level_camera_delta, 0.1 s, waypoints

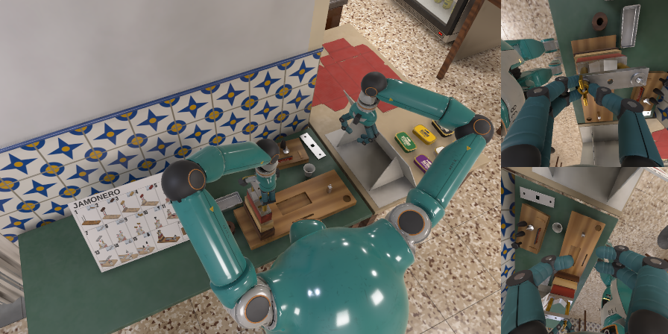R 345 989 816, -1 100 0, 75 1 -67, 29, tips 0 -23 129, 12 23 131, -12 22 130. L 38 1049 619, 1 100 0, -25 0 97, 8, tips 0 13 144, 12 -12 146, -12 -10 145. Base. Camera 1336, -1 82 57, 100 1 0

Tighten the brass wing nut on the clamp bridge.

R500500500500499500501t500500500i500500500m500500500 L501499500501577500492t500480490i500518492m500514494 B500500500
